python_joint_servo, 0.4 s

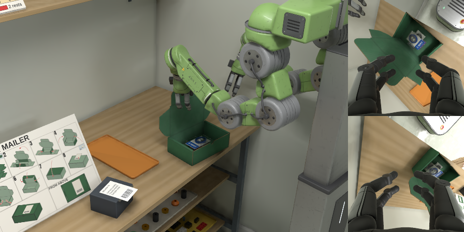R joints 13 -9 60 63 69 -137 -82, 529 -226 208, 15 25 -96, -62 78 11, 34, tips 19 -25 147, 18 25 147, -18 24 146, -18 -24 146. L joints -1 -25 80 62 71 -128 2, 509 83 269, 20 -43 -88, -55 70 -46, 56, tips 18 40 147, 18 -31 147, -18 -32 147, -18 31 147. Torso joints 799. Base. Camera -658 1293 1091, 63 -62 -47, -69 -72 3
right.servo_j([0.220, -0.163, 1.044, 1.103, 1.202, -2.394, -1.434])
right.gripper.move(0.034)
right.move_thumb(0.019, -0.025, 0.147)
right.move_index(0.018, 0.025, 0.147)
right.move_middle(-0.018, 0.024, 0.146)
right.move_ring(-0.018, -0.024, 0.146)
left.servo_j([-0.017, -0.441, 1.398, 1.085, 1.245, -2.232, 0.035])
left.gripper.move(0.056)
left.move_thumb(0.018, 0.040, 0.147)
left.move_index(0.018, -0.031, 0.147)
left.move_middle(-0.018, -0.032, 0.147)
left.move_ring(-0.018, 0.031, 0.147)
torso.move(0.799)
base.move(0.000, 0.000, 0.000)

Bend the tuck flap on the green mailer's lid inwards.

right.servo_j([0.234, -0.120, 1.081, 1.048, 1.439, -2.477, -1.629])
left.servo_j([0.194, -0.208, 1.475, 0.616, 1.644, -2.340, 0.325])
left.gripper.move(0.033)
left.move_thumb(0.018, 0.030, 0.146)
left.move_index(0.018, -0.019, 0.145)
left.move_middle(-0.018, -0.019, 0.145)
left.move_ring(-0.018, 0.019, 0.145)
